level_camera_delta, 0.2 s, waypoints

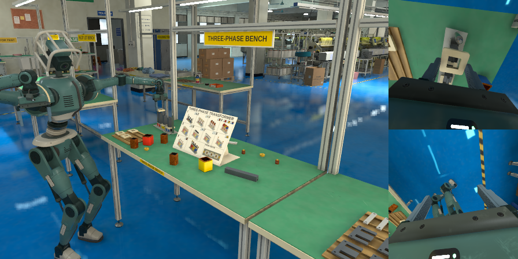R -752 382 1340, 0 100 1, -80 1 -60, 110. L -270 550 2286, 0 100 0, 84 0 54, 58. Base. Camera 1506, 0 30 95, 100 0 0

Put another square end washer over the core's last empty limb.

R500500500 L499509500500500500495 B500500500
